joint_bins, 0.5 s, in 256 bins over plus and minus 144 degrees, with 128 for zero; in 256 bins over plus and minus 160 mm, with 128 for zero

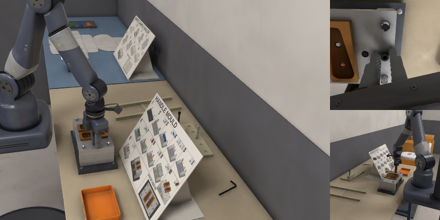R joints 35 31 115 0 34 -53, 326 -185 108, 0 0 -100, 31 -95 0, 17. Torso joints 595. Base. Camera 159 -1294 899, 32 81 -49, 94 -32 7

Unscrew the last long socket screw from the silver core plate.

128 128 128 128 128 182 40 128 128 128 128
